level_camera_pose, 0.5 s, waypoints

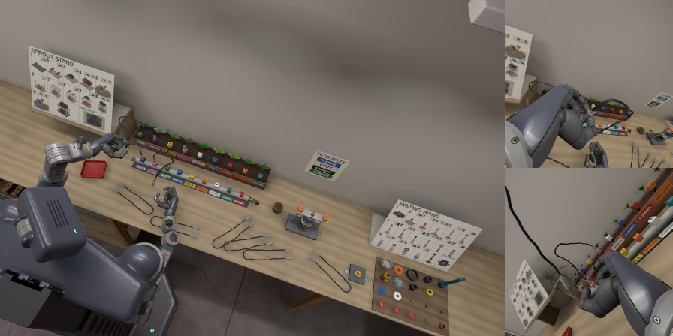R -240 1319 635, -73 -8 68, 68 0 74, 12, tips 18 28 106, 17 66 108, 7 44 74, -10 40 66, -21 39 60. L -334 1035 659, 84 54 -5, -5 -2 -100, 1, tips 19 -34 106, 18 -56 108, 6 -45 63, -10 -43 56, -22 -42 51. Base. Camera 1471, 13 85 51, 99 -15 0
R440830409427492568568500574012t500500500i500500500m500500500r500500500l500500500 L417759415584554495495498400001t500500500i500500500m500500500r500500500l500500500 B500500500

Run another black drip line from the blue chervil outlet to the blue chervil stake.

R440830409427492567568500574012i500500499l500500499 L417759415584554495495498400000t501485493i504517488
